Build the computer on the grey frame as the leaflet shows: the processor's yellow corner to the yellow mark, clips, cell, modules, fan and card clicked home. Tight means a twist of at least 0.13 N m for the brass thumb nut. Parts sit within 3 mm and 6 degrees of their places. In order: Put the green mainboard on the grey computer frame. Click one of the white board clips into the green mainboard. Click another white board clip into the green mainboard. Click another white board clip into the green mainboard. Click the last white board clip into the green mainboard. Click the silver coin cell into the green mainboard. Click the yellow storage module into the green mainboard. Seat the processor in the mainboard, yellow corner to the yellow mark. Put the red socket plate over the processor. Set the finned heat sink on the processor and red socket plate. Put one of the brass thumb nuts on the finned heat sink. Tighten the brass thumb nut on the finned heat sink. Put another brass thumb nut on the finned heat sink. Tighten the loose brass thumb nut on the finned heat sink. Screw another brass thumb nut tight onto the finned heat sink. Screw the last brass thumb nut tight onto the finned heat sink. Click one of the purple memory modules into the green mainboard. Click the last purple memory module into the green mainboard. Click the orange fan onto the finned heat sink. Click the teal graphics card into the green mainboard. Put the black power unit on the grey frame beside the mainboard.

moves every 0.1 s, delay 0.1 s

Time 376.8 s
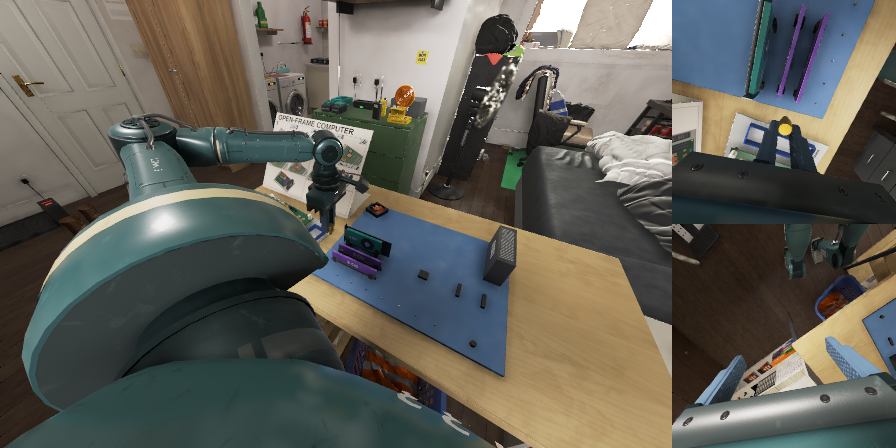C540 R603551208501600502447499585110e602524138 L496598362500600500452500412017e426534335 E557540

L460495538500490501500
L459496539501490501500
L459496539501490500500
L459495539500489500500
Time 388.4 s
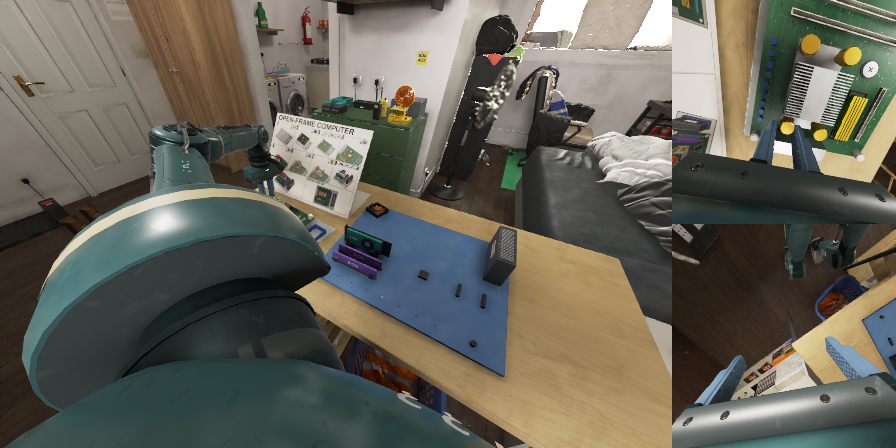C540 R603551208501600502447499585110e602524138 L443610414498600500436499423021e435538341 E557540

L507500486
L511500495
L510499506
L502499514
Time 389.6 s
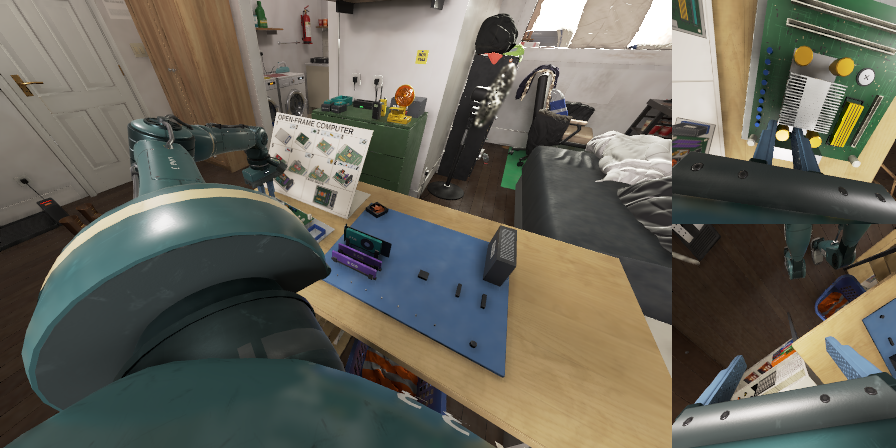C540 R603551208501600501447499585110e602524138 L445610411499600501436500423021e431535338 E557540

L494500515
L495500514
L499500509
hold
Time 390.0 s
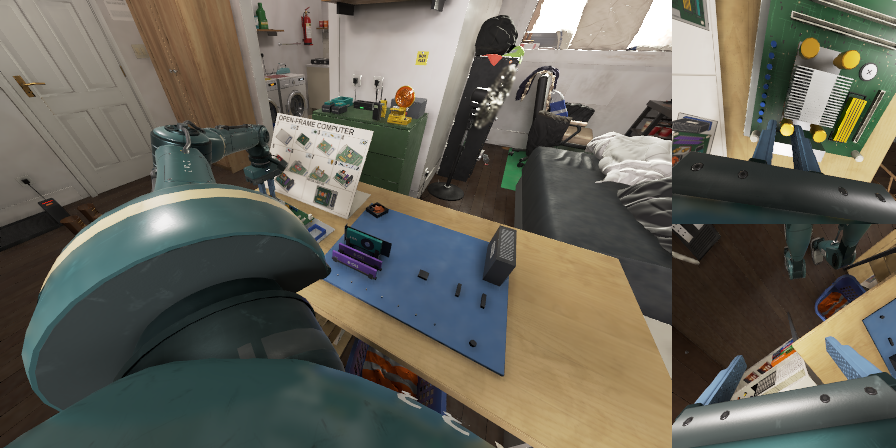C540 R603551208501600502447499585110e602524138 L443610414498600499436498423022e436538342 E557540

hold
L497500499
L493500492
L498501486
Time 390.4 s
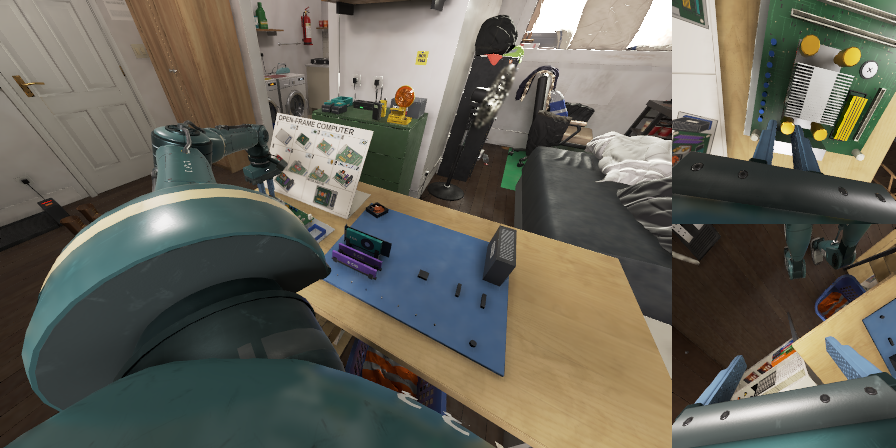C540 R603551208501600502447499585110e602524138 L442610413498600500436499423021e433536340 E557540

L507500486
L512500494
L511500505
L503499513
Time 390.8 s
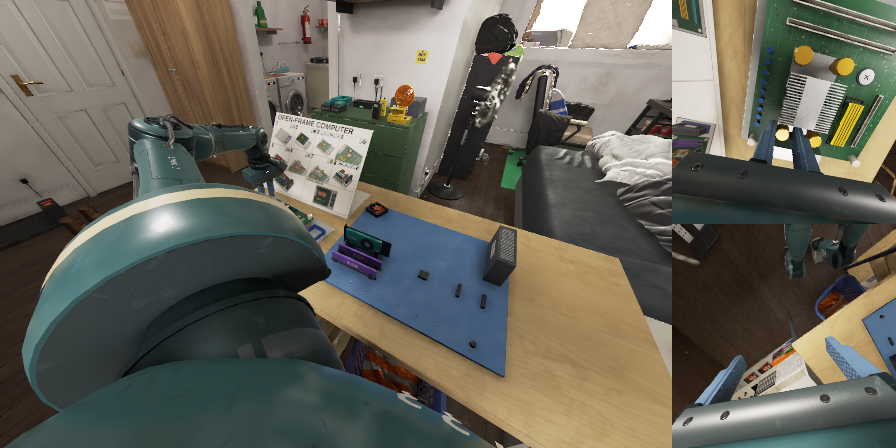C540 R603551208501600502447499585110e602524138 L446610411499600501436500423021e433536340 E557540

L494500514
L493500506
L495500496502498499500
L497500493501483500500
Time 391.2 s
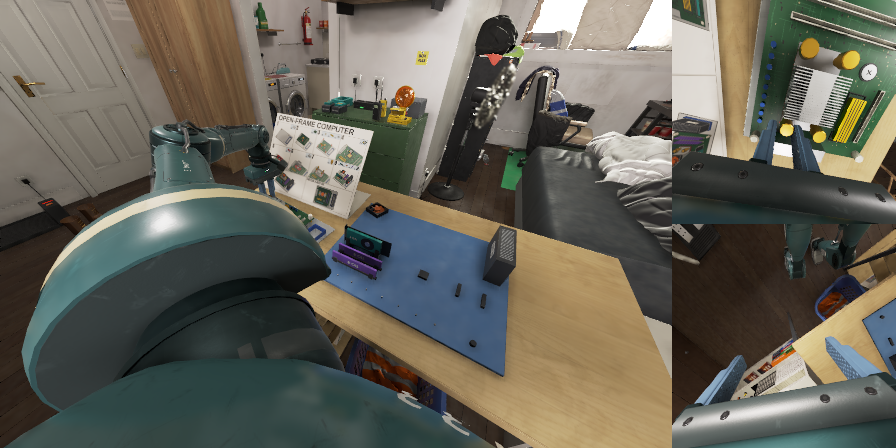C540 R603551208501600502447499585110e602524138 L444610414498600500436499423021e435537341 E557540

L498500496500466500500
L499500499500458500500
L499500500500459500500
L500499500500474500500
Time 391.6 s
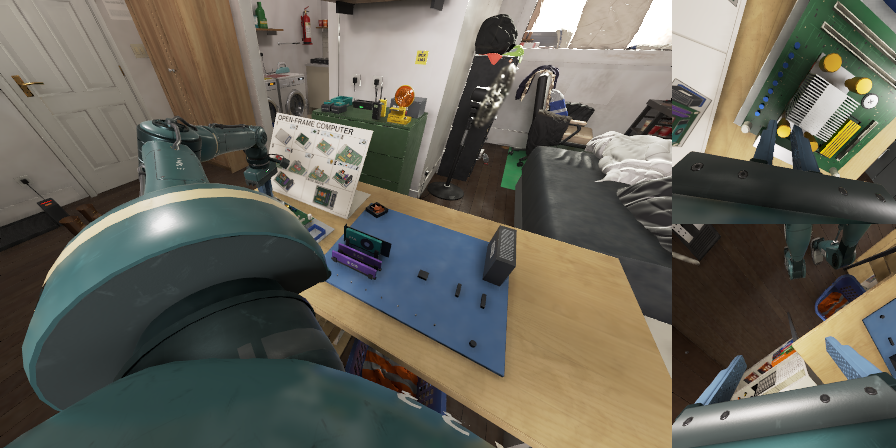C540 R603551208501600502447499585110e602524138 L443610412498600501472500404021e432536340 E557540

hold
L500500500500499500500
L500500500500500499480
hold
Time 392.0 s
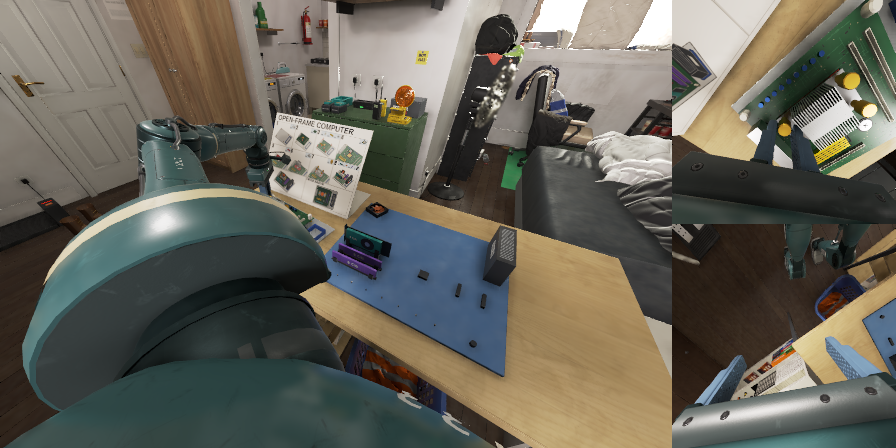C540 R603551208501600502447499585110e602524138 L443610412499600500495500400021e432535340 E557540

hold
hold
L500500500500502500500
L500500500500507500500
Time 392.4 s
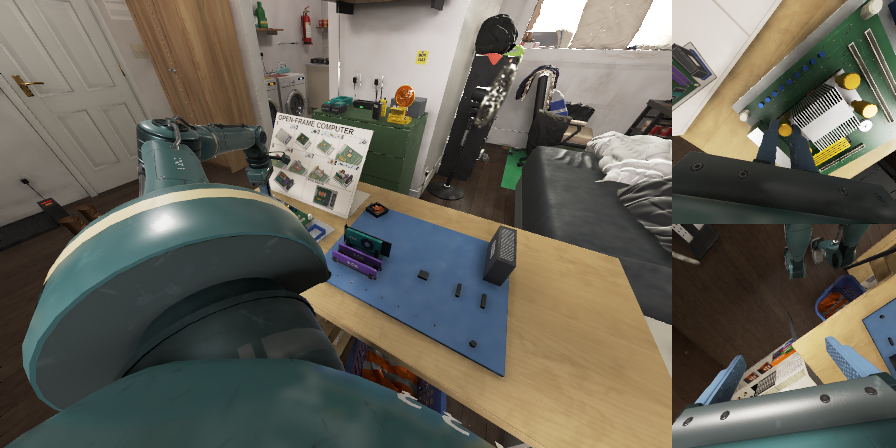C540 R603551208501600502447499585110e602524138 L443610412499600501495500400017e432535340 E557540

L500500500500514501500
L500500501500518501500
L500500501500518500500
L500500501500517500500
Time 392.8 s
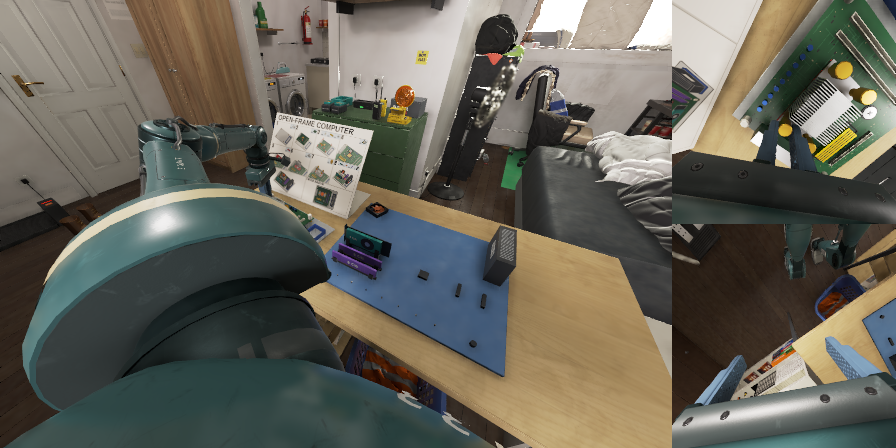C540 R603551208501600502447499585110e602524138 L443610412498600500476500403017e433536340 E557540

L500500501500517500500
L500500500500512500500
hold
L500500500500503500500
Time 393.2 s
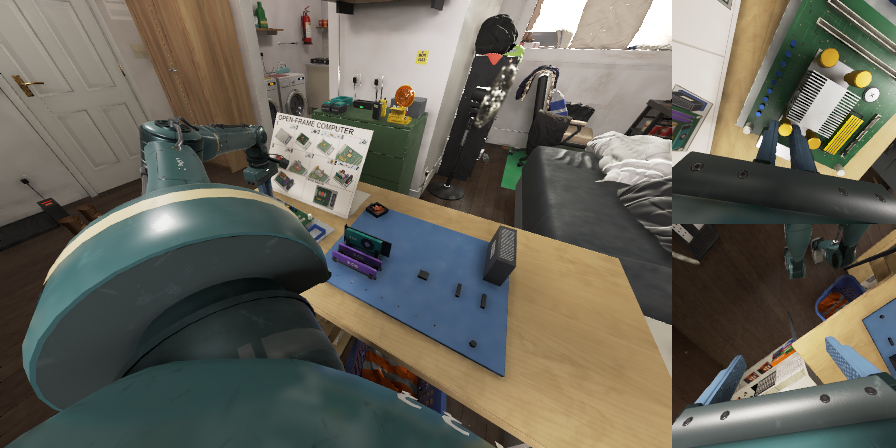C540 R603551208501600502447499585110e602524138 L443610412499600500458500409017e433536340 E557540

hold
L500500500500502500500
L500500500500502500500
hold
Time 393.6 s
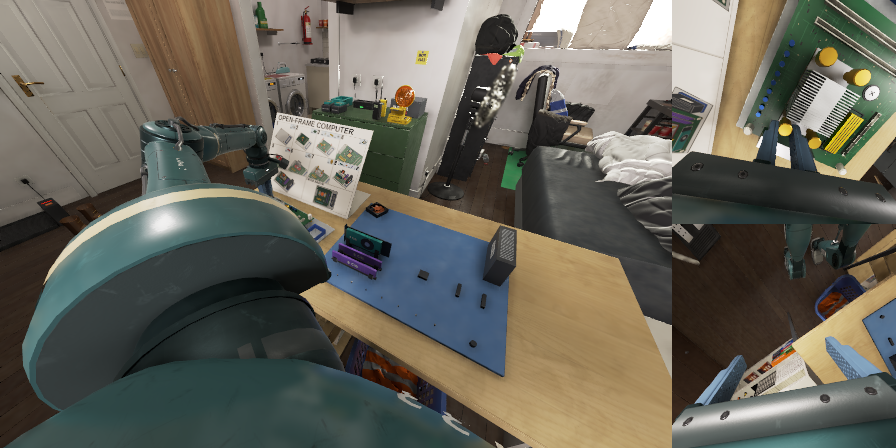C540 R603551208501600502447499585110e602524138 L443610412499600500456500410017e433536340 E557540

hold
L501500500500509500500
L501500501500517500500
L501500501500520500500
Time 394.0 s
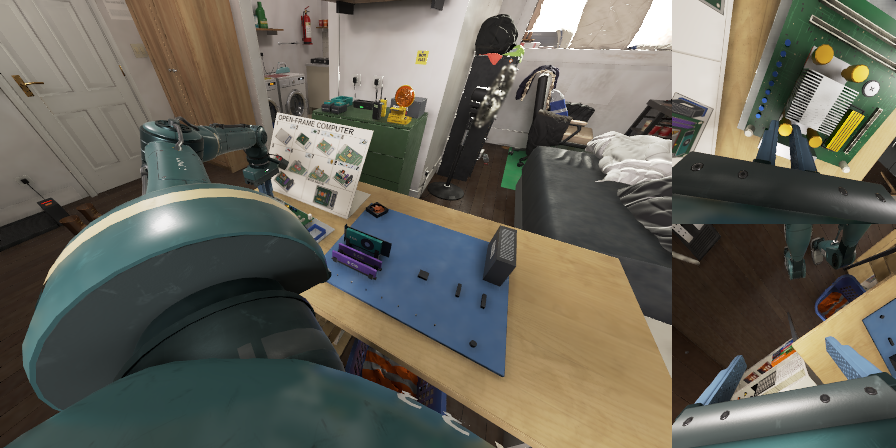C540 R603551208501600502447499585110e602524138 L443610413499600500446499416017e433536340 E557540

L501500501500520500500
L501500501500520500500
L501500501500519500500
L501500501501519500500
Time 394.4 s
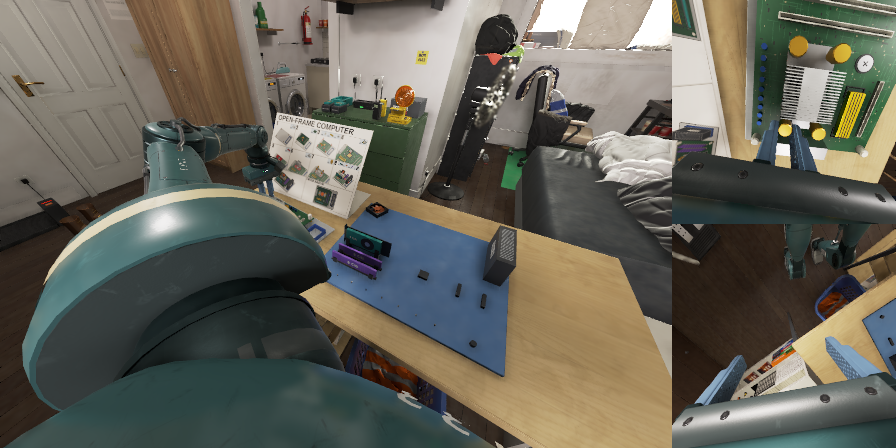C540 R603551208501600502447499585110e602524138 L443610413499600500425499434017e434536340 E557540

L501500501501520500500
L501500501500520500500
L501500500500518500500
L501500500500512500500
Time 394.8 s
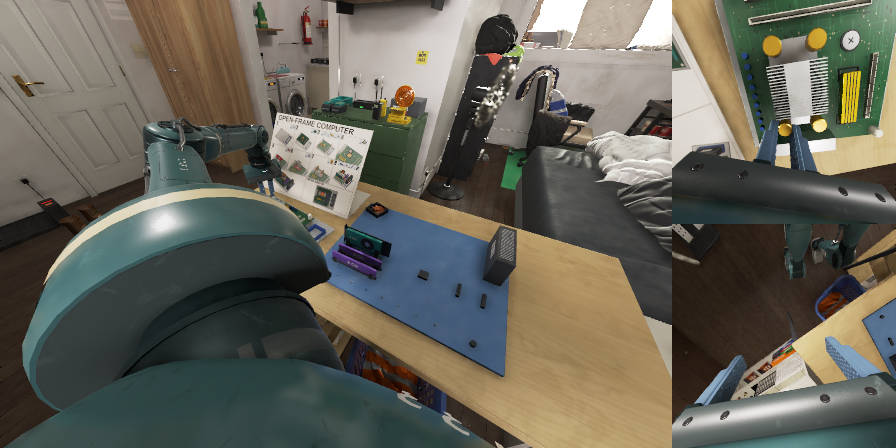C540 R603551208501600502447499585110e602524138 L444610413499600501411499455017e434536340 E557540

L500500500500506500500
hold
L500500500500502500500
L500500500500502500500
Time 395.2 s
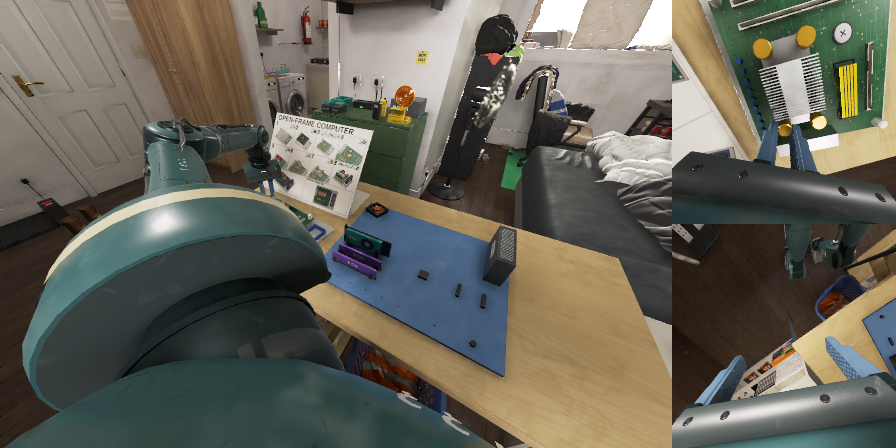C540 R603551208501600502447499585110e602524138 L444610413499600501408499461017e434536340 E557540

L500500500500502500500
L500500500500502500500
hold
hold
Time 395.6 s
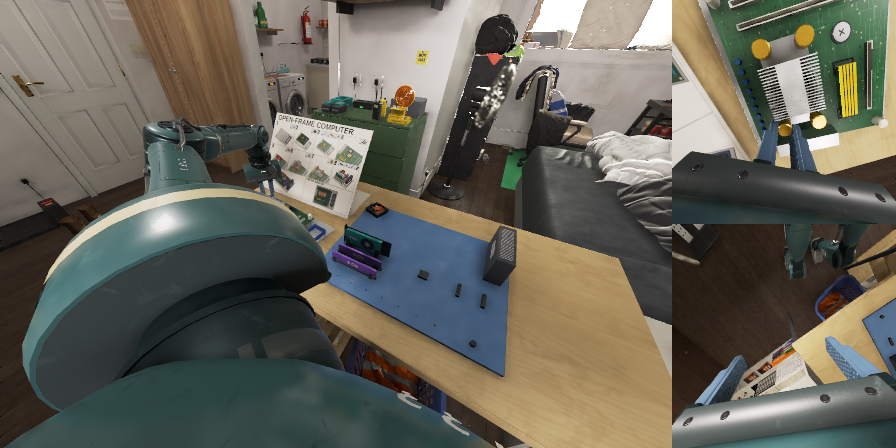C540 R603551208501600502447499585110e602524138 L444610413499600501407499463017e434536340 E557540

hold
L500500500500501500510
L500500500500501500506
hold
hold
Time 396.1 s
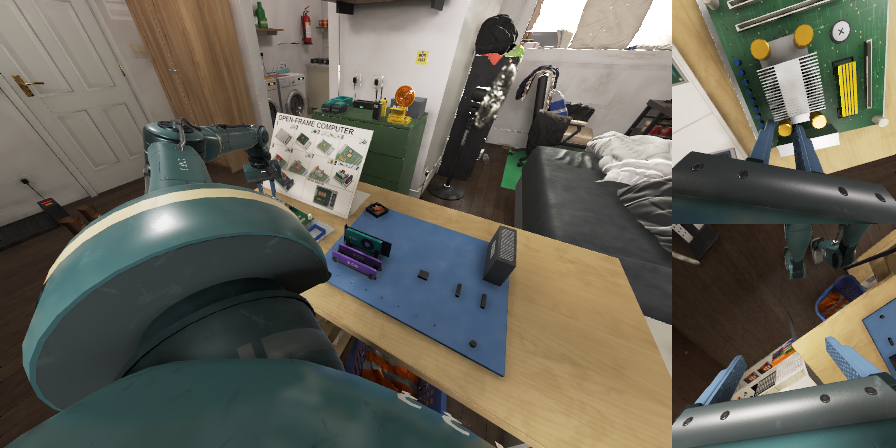C540 R603551208501600502447499585110e602524138 L444610413499600501407499464023e434536340 E557540

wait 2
L500497500
L501492499
L503477497500499500500
L508466493500498500497
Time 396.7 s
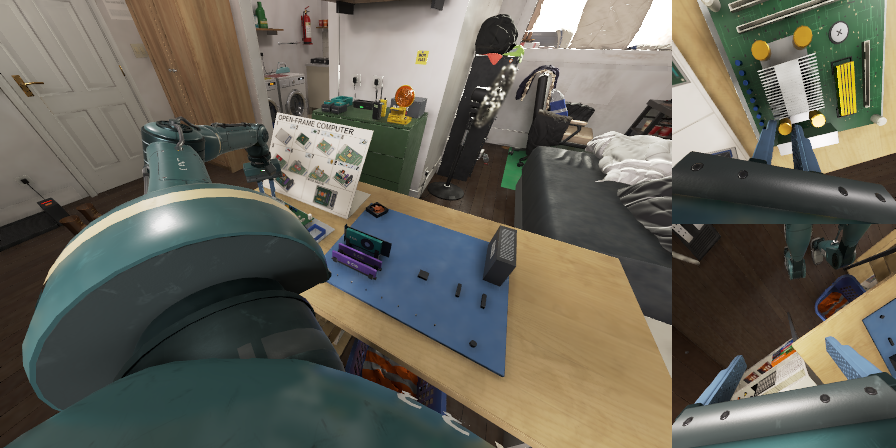C540 R603551208501600501447499585110e602524138 L444608413499600501407499464023e433536340 E557540

L522474482500495500500e485491489
L537489470499491500500e484491486
L543498465499490500500e487492488
L543500464499489500500
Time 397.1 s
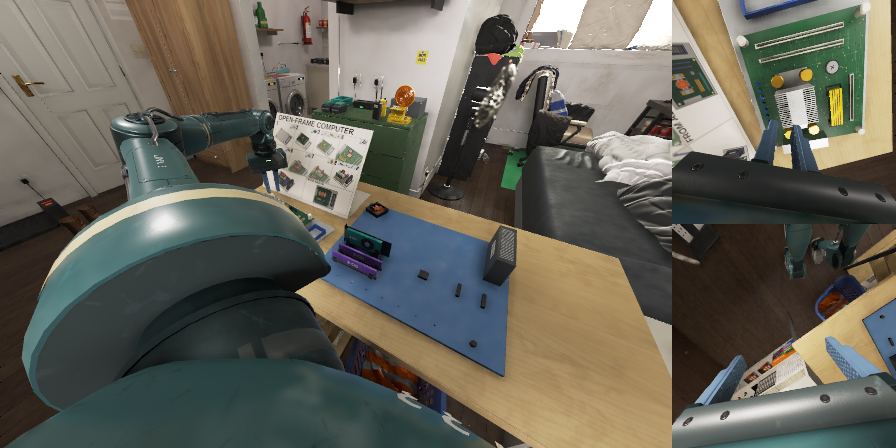C540 R603551208501600501447499585110e602524138 L456597404498600501411499455020e426531334 E557540

L545500464499489499500
L545500464499489499500
L544500464500490499500
L545500463500490500500
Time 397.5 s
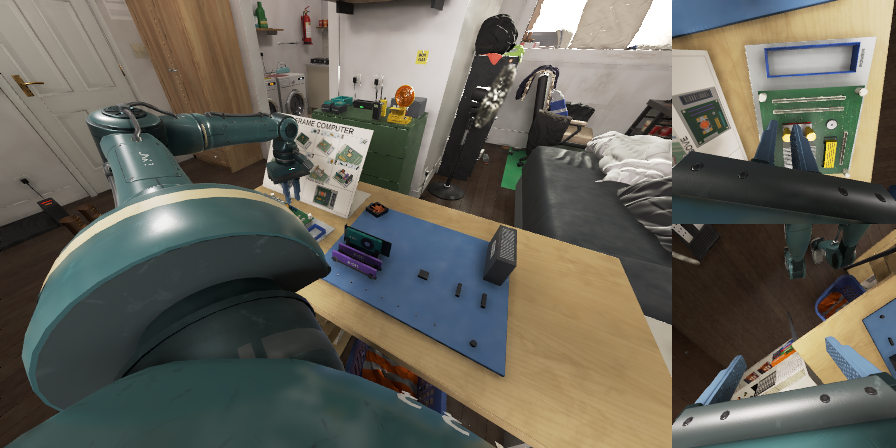C540 R603551208501600501447499585110e602524138 L475597388499600501419500441020e425529333 E557540

L544500464499489500500
L544500464499489499500
L544500465499490499500
L544500464500490500500
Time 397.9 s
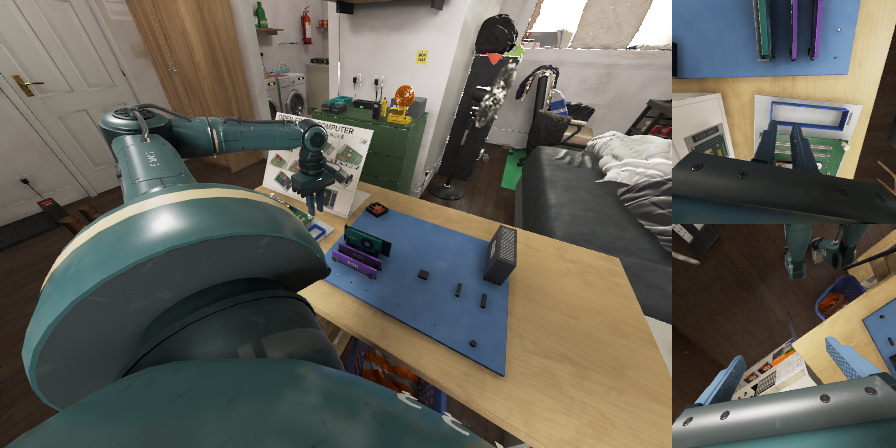C540 R603551208501600501447499585110e602524138 L494597373500600501429501429020e429532337 E557540

L544505465500489500500
L541511467500490500500
L535516472499491500500
L529519476499493500500
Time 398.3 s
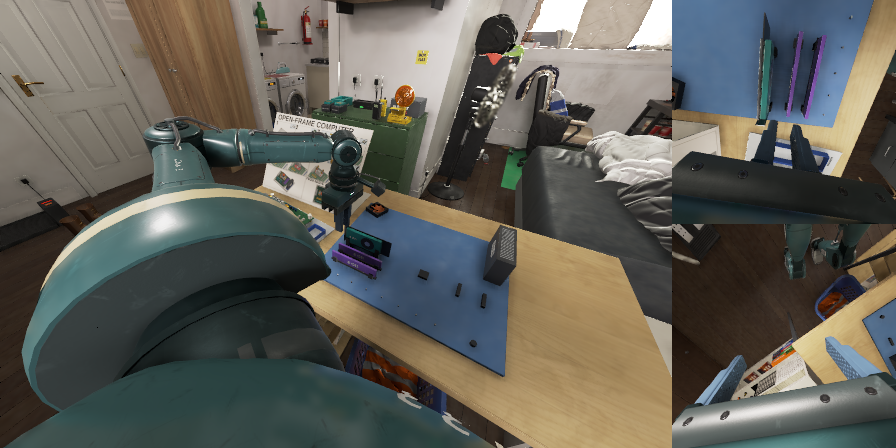C540 R603551208501600501447499585110e602524138 L512600358500600501440501420020e440540344 E557540

L520516483500495499500
L512510490500497499500
L505504496
L502502499
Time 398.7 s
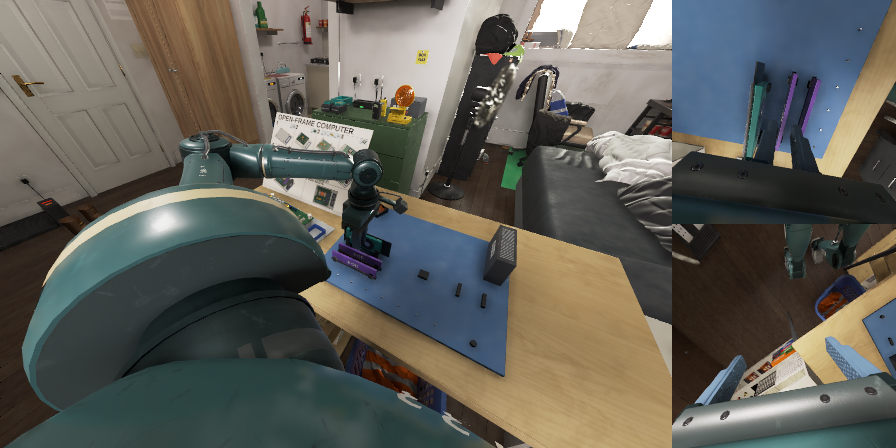C540 R603551208501600502447499585110e602524138 L520606351500600501446501416020e445544346 E557540

hold
hold
hold
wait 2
L500502500
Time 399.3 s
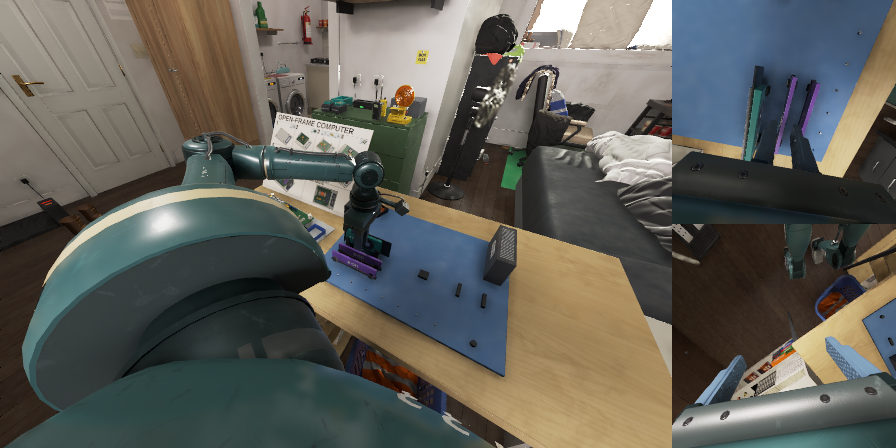C540 R603551208501600502447499585110e602524138 L520606351501600501446501416020e445544346 E557540

L500506500
L500516501
L500525501
L500524500501500501500
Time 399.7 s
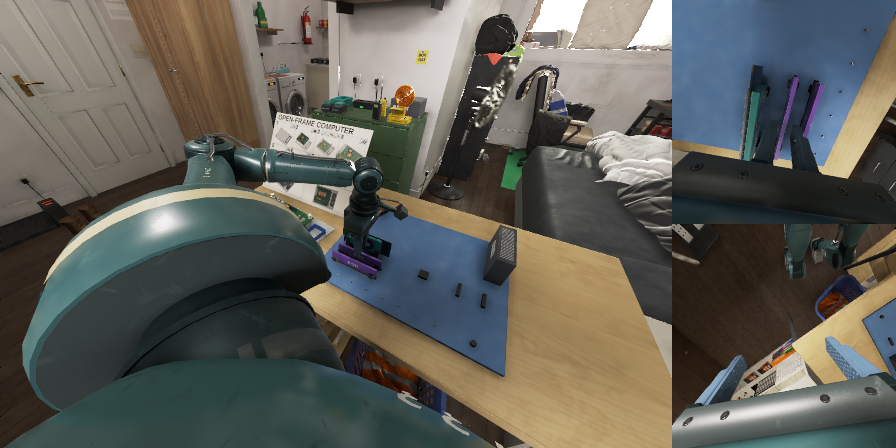C540 R603551208501600502447499585110e602524138 L520612352501600500446501416020e445545346 E557540

L499516499
L500508500
hold
L500500500
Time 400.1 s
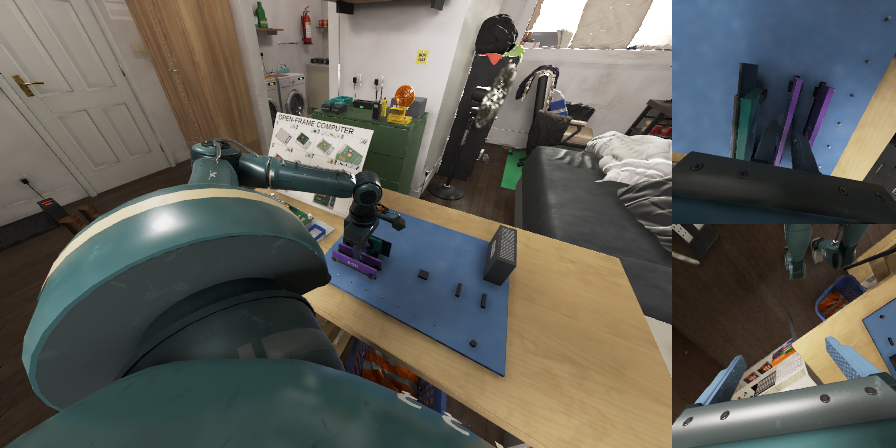C540 R603551208501600502447499585110e602524138 L520617351500600501446501416020e446547347 E557540

L500499500500500500481
hold
L500500500
hold
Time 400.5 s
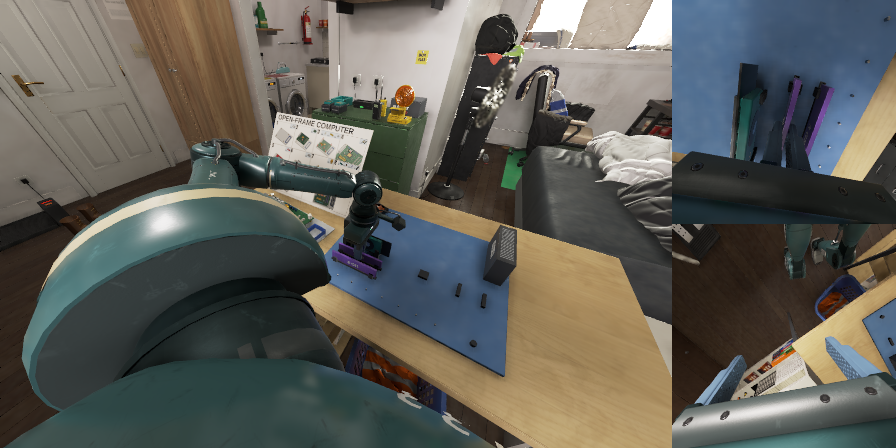C540 R603551208501600502447499585110e602524138 L520617351500600501446501416006e446547347 E557540

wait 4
L501500501
hold
hold
L501499501
L501496501
L501486501500500499500
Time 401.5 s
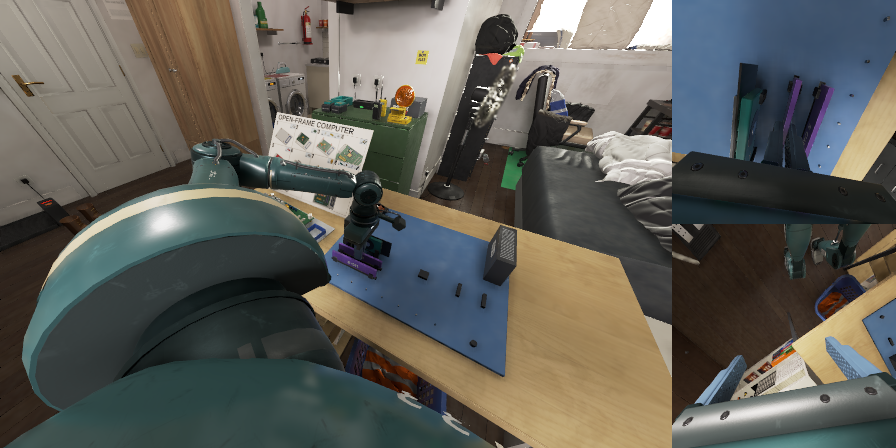C540 R603551208501600502447499585110e602524138 L520616351499600501446500416006e446547347 E557540

L499476502500501499500
L493471505501506499500
L485473507500513500500
L480480511500517501500
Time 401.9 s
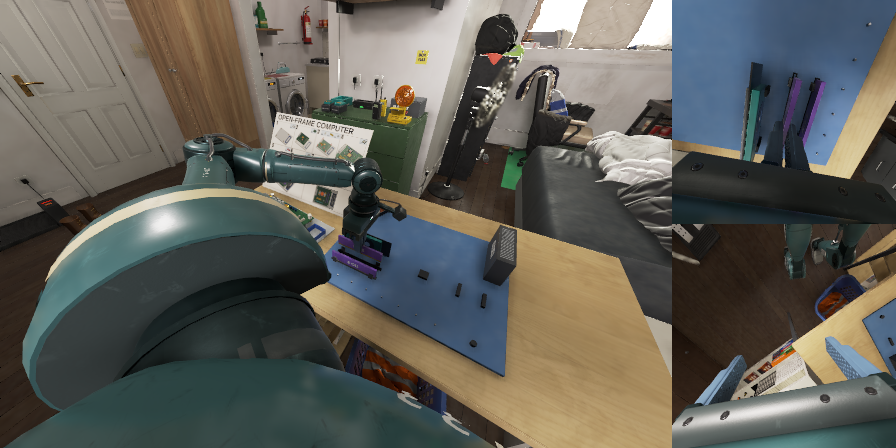C540 R603551208501600502447499585110e602524138 L518607353501600502441502419006e442542345 E557540

L478487512500519501500
L477494513500519500500
L477498513499519500500
L477499513500519500500
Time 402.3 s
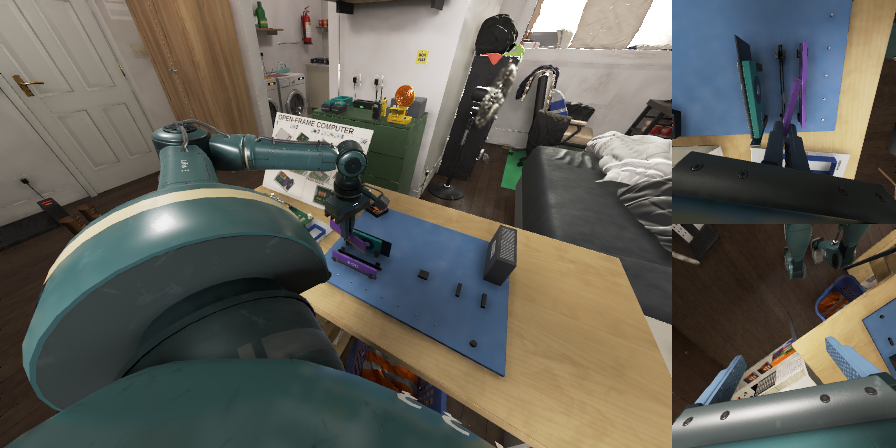C540 R603551208501600502447499585110e602524138 L509602357500600501423501436006e436537342 E557540

L477500512500519500500e485492490
L476500512500520501500
L477500513500520501500
L477501513500519500500
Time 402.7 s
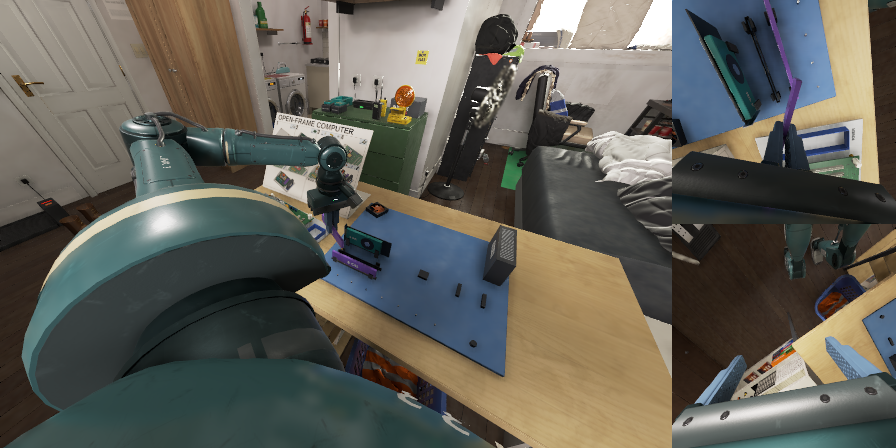C540 R603551208501600502447499585110e602524138 L498602364499600501406500465006e428532336 E557540

L477500513500519500500
L476500513500520500500
L477501512500520500500
L477501513500520500500
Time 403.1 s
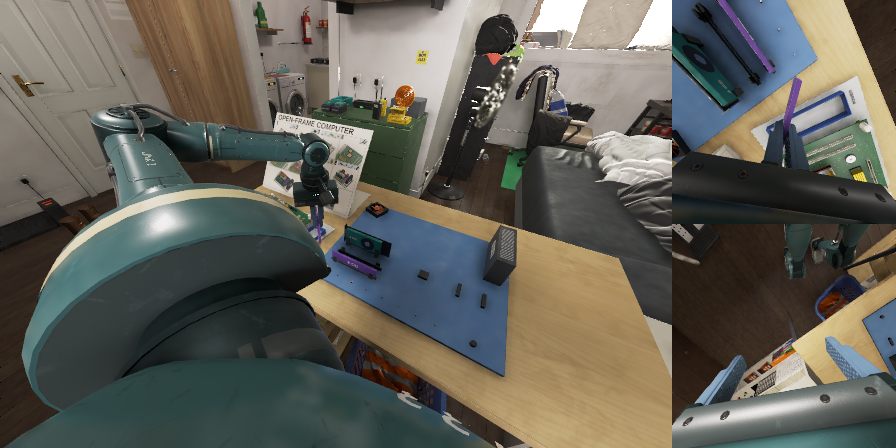C540 R603551208501600502447499585110e602524138 L488602369500600501400500493006e424528332 E557540

L477500513501519500500
L477500513501519500500
L477501513500520501500
L477501513500520501500
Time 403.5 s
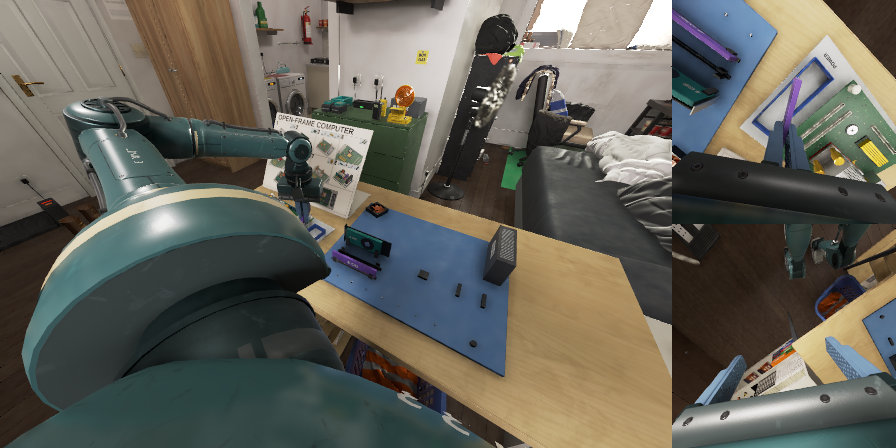C540 R603551208501600502447499585110e602524138 L479602374500600502402500519006e422526329 E557540

L477501512500519500500
L477501512500519500500
L478503512501519500500
L480509511501517500500
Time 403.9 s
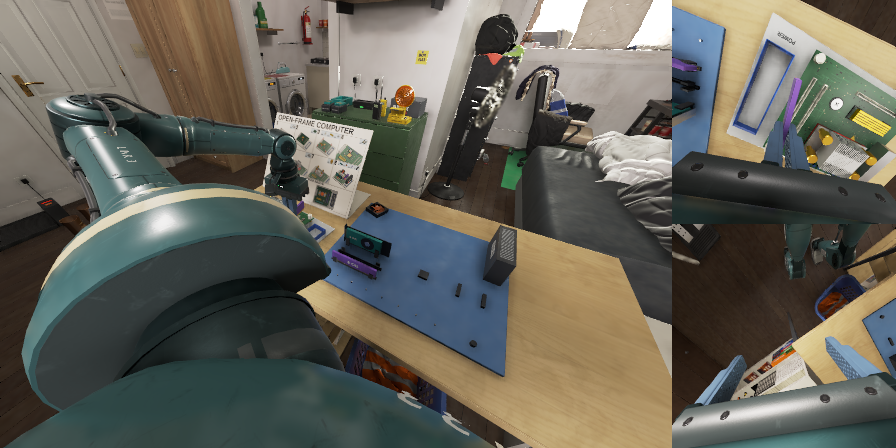C540 R603551208501600502447499585110e602524138 L469603380500600501412499547006e420525327 E557540

L484514510500514500500
L491515506500509500500
L497514502
hold
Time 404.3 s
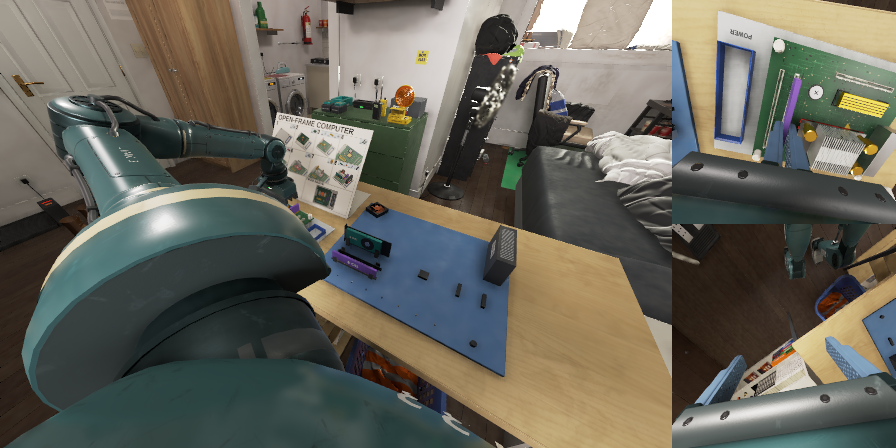C540 R603551208501600502447499585110e602524138 L462609384500600502423499564006e420525327 E557540

L500502500
L500500500
hold
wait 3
L500502499
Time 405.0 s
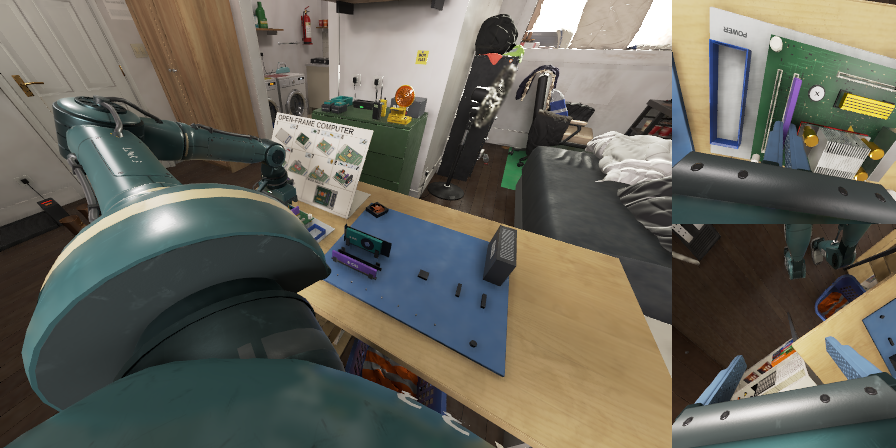C540 R603551208501600502447499585110e602524138 L462610384500600502423499564006e420525328 E557540

L499505499500501501500
L499507499
L500508500
L500505500
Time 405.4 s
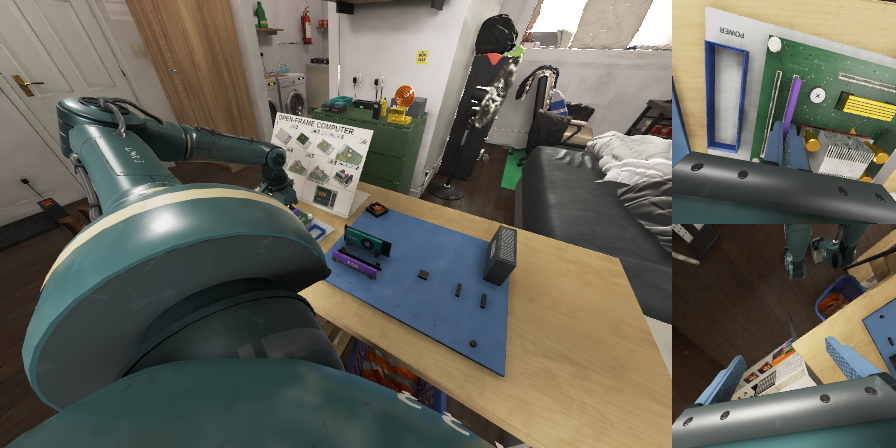C540 R603551208501600502447499585110e602524138 L462613384499600502424498565006e421526328 E557540

hold
hold
L500507500
L500511500
L500512500
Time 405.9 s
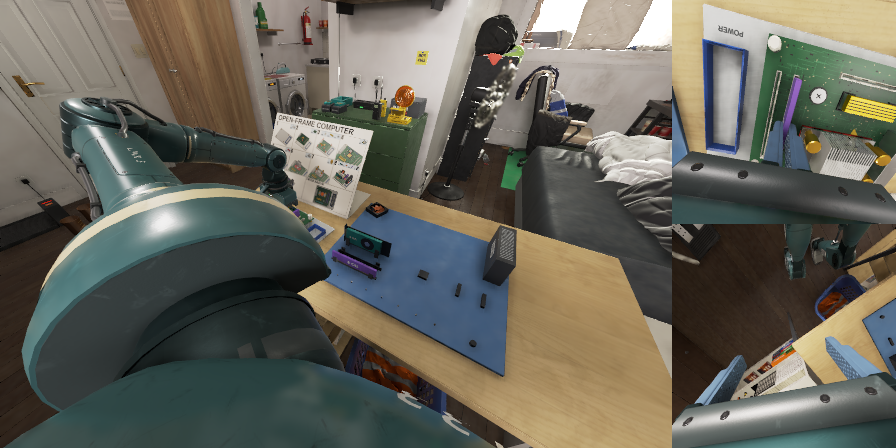C540 R603551208501600502447499585110e602524139 L462613384499600502424498565006e421526329 E557540

L500513500499500500500
hold
L500512500
L500508500
L500503500
L501500500
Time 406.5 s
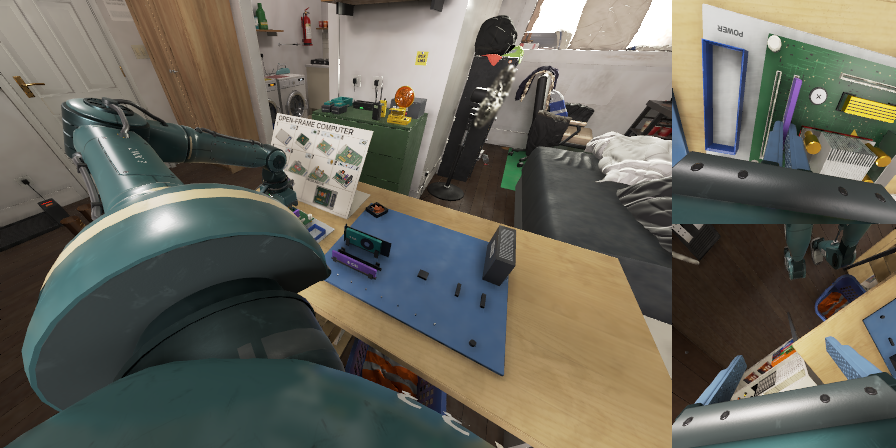C540 R603551208501600502447499585110e602524138 L462613384499600502424498565006e421526329 E557540

L501498500
hold
hold
hold
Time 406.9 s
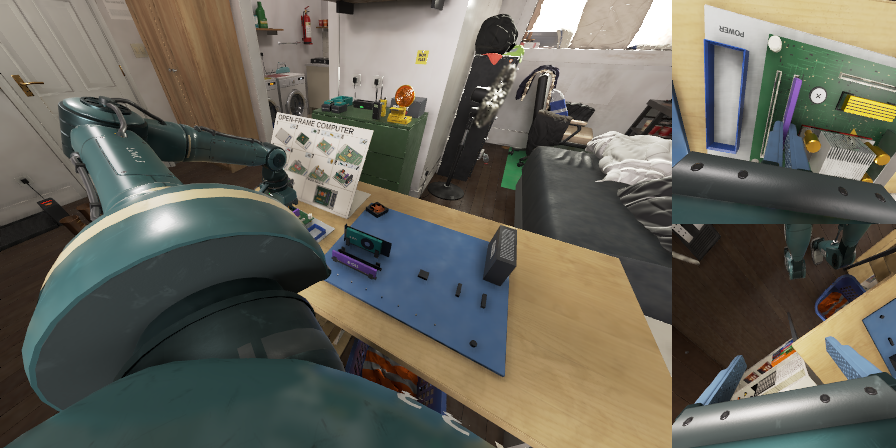C540 R603551208501600502447499585110e602524138 L462612384499600502424498565006e421526328 E557540

L500502500
L500503500
hold
hold
L500507500
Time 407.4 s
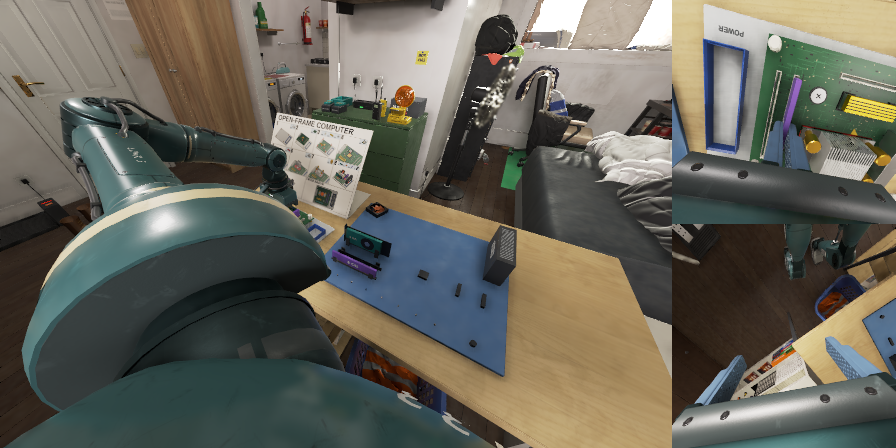C540 R603551208501600502447499585110e602524138 L462613384499600502424498565006e421526329 E557540

L500511500
L500512500
L500513500
hold
L500512500
L500508500
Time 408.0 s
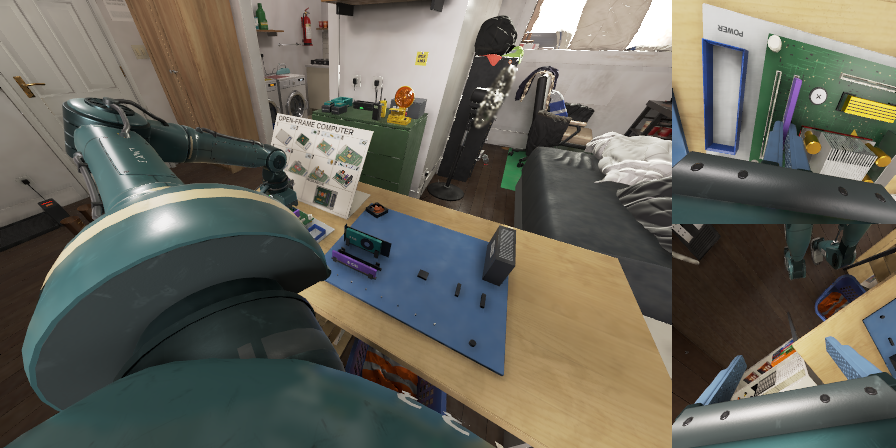C540 R603551208501600502447499585110e602524139 L462613384499600502424498565006e421526330 E557540

L500503500
L500502500
hold
hold
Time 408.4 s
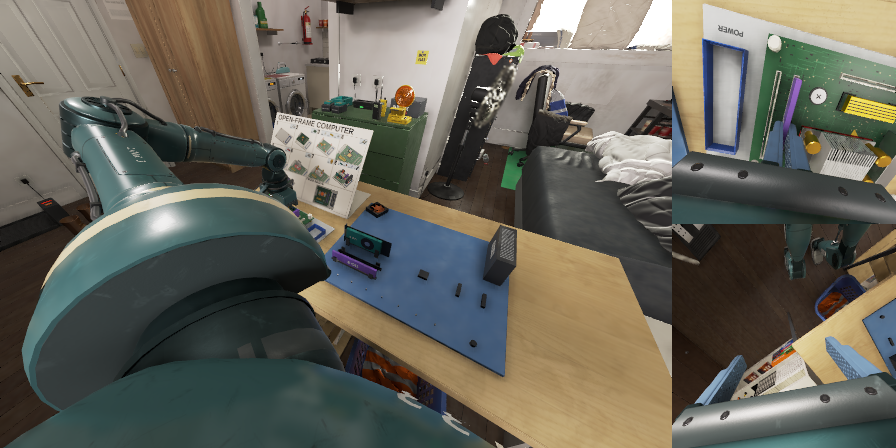C540 R603551208501600502447499585110e602524138 L462613384499600502424498565006e421526328 E557540

L500501500500500500510
L500501500500500500508
hold
hold
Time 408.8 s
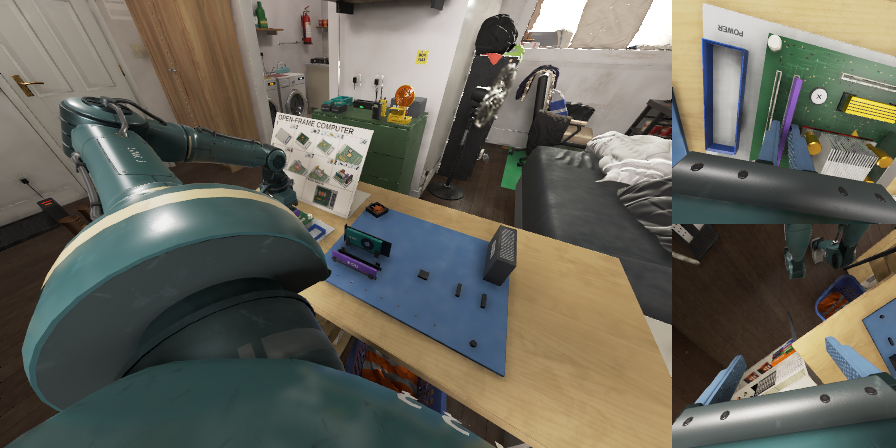C540 R603551208501600502447499585110e602524138 L462613384499600502424498565014e421526328 E557540

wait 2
L500498500
L500487500
L502475499500501500506e494499493
L509472493500507500500
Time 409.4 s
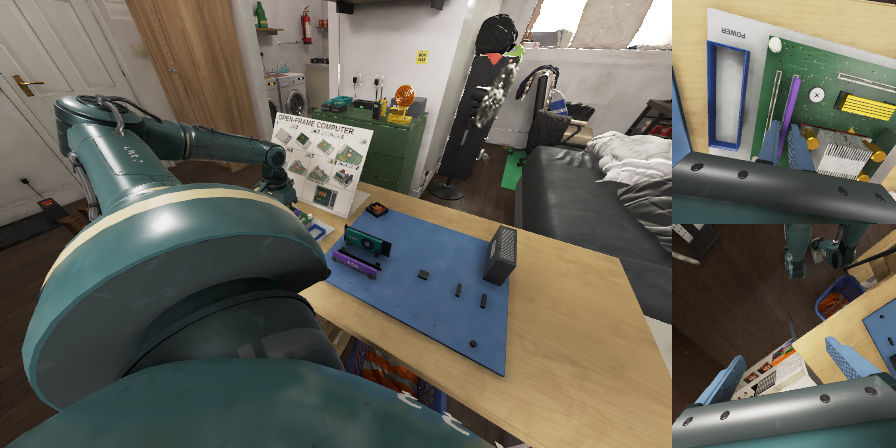C540 R603551208501600501447499585110e602524138 L462607383499600502424498565017e420525327 E557540

L516477488500513500500
L521488484499517500500
L524498482499518500500
L526502482500519500500
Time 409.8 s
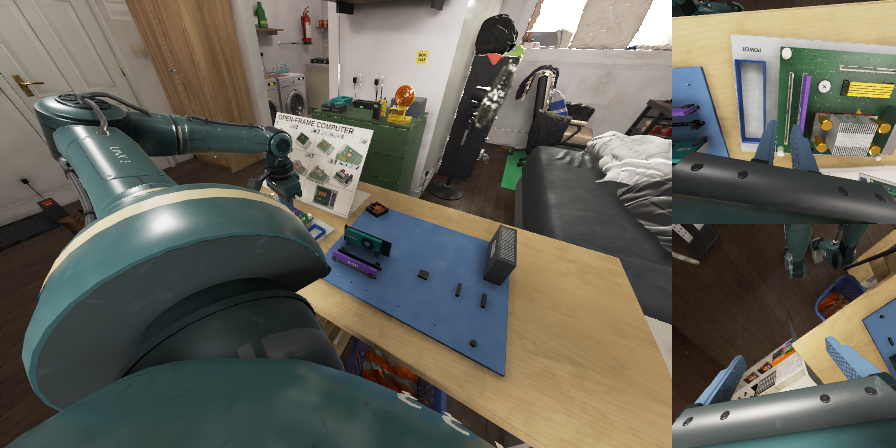C540 R603551208501600502447499585110e602524138 L471601377500600501441499581020e419524326 E557540

L526503482500520500500
L525503482500520500500
L525503481500520500500
L525503481500519500500
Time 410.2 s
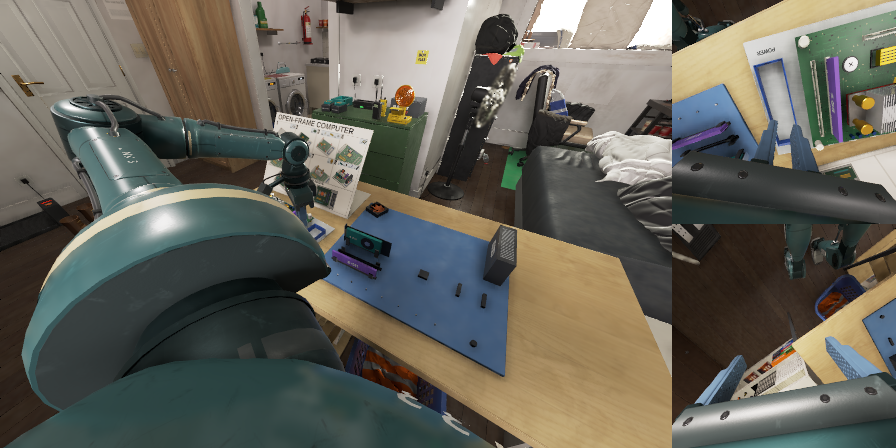C540 R603551208501600501447499585110e602524138 L482602369500600502467498595020e421526329 E557540

L525503482499519500500
L526502482499520500500
L525502482500520500500
L525502482500519500500
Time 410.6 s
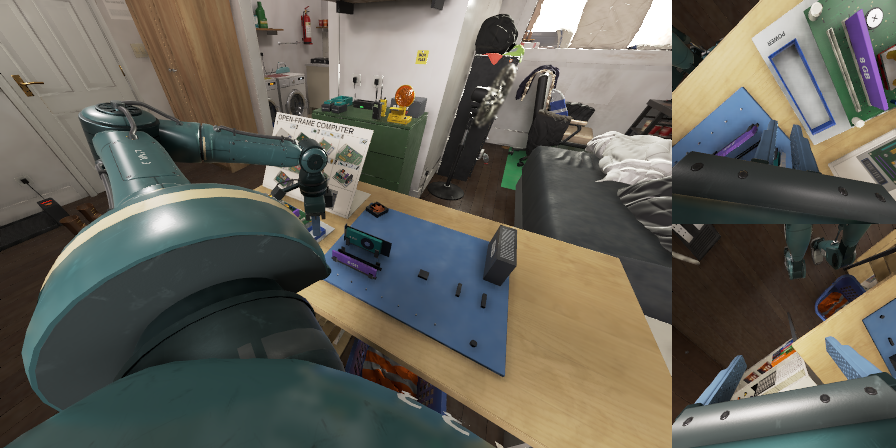C540 R603551208501600501447499585110e602524138 L493603361500600501496499600020e425529333 E557540

L525503482500519500500
L525503482500519500500
L525502482500519500500
L525502481500520500500
